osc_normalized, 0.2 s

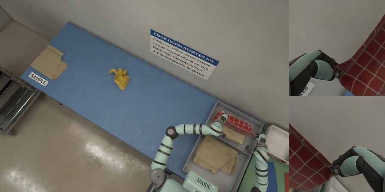R 725 -231 238, 38 1 -93, 92 6 38, 0, tips 14 39 104, 19 43 106, 4 38 104. L 719 31 240, 38 0 -93, -91 15 -37, 0, tips 13 -41 103, 19 -44 106, 3 -39 103. Base. Camera 124 283 1707, 28 20 -94, 53 -85 -2

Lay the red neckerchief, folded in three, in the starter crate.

[0.060, 0.003, -0.024, 0.004, -0.028, 0.001, 1.00, 0.000, 0.000, 0.000, 0.000, 0.000, 0.000, 0.000, 0.000, 0.000, 0.058, -0.001, -0.028, 0.003, -0.013, -0.001, 1.00, 0.000, 0.000, 0.000, 0.000, 0.000, 0.000, 0.000, 0.000, 0.000, 0.000, 0.000, 0.000]
